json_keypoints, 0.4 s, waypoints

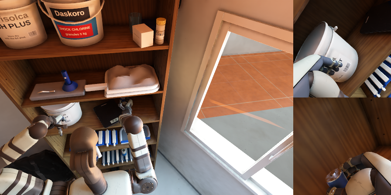R 641 -140 74, 83 53 -20, 54 -84 0, 26, tips 13 18 105, 18 57 105, 3 58 105, -11 57 102. L 398 214 150, 0 0 -100, -100 0 0, 81, tips 13 10 103, 18 -89 104, 3 -89 105, -11 -90 102. Camera -189 -151 921, 69 -14 -71, -17 -98 2
{"right": {"points": [542.2, -202.9, 98.3, 628.9, -120.3, 73.9, 653.8, -159.4, 73.7], "thumb": [13.0, 18.3, 104.5], "index": [18.0, 56.7, 105.3], "middle": [3.1, 57.8, 105.4], "ring": [-10.9, 57.4, 102.1]}, "left": {"points": [398.7, 213.7, 270.0, 348.2, 213.8, 150.1, 448.8, 213.8, 149.9], "thumb": [12.6, 10.3, 103.3], "index": [17.8, -89.0, 104.3], "middle": [3.4, -89.5, 105.3], "ring": [-10.6, -90.1, 102.1]}}

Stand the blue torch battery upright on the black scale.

{"right": {"points": [572.0, -169.7, 98.7, 637.8, -71.0, 74.6, 661.3, -91.6, 74.6], "thumb": [13.9, 33.5, 100.7], "index": [17.7, 48.4, 103.3], "middle": [3.4, 52.5, 103.4], "ring": [-10.7, 55.1, 101.4]}, "left": {"points": [398.7, 213.5, 270.0, 348.3, 213.6, 150.1, 448.9, 213.6, 150.0]}}
